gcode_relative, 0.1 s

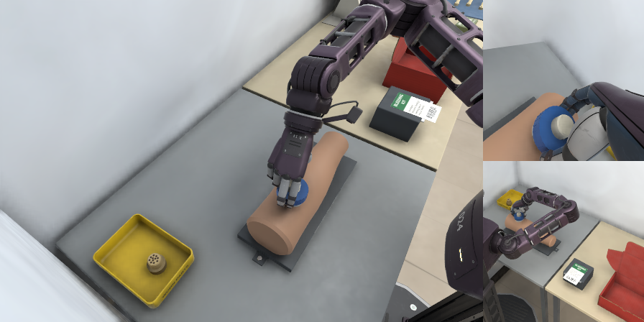R 394 -1 910, 0 0 -100, -4 100 0, 54, tips 13 5 104, 20 72 105, 5 71 106, -8 33 55, -18 33 50. Camera 338 332 1368, 28 -59 -76, -90 -43 0

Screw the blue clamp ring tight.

G91 G1 X0.0 Y0.0 Z0.0 A0.0 B0.0 C0.0 S37.3
M100 (thumb) -0.1 7.3 -1.0
M100 (index) 0.0 -3.4 0.0
M100 (middle) 0.0 -2.5 0.0
M100 (ring) 0.0 -0.1 -1.3
M100 (little) 0.2 0.0 -1.4
